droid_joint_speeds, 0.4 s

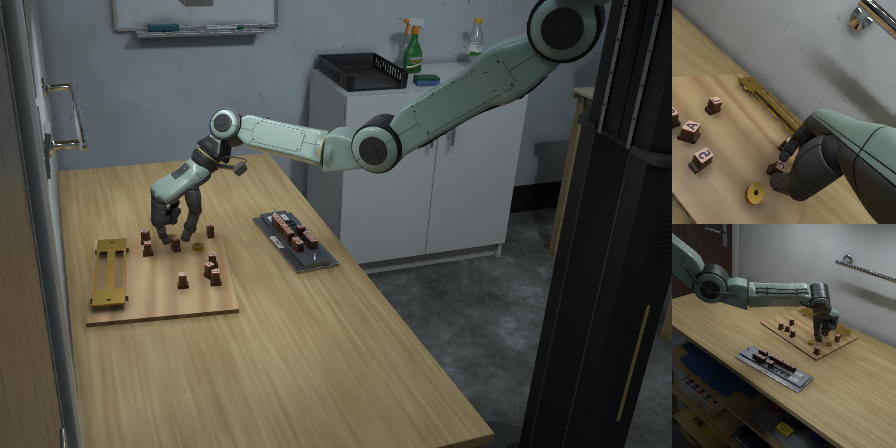R joints 38 44 49 32 -68 -56, 725 -348 46, 6 1 -100, 97 22 6, 11, tips 20 35 149, 20 77 151, 8 52 90, -13 48 80. Torso joints 623. Base. Camera 795 1110 774, -26 -86 -43, -96 26 4

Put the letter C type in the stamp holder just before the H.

[0.00, 0.01, -0.03, 0.00, 0.02, -0.01, 0.95, 0.000, 0.014, 0.000, 0.003, -0.015, 0.000, 0.000, 0.000, 0.000, 0.000, 0.000, 0.000, 0.000, 0.000, 0.000, 0.000]
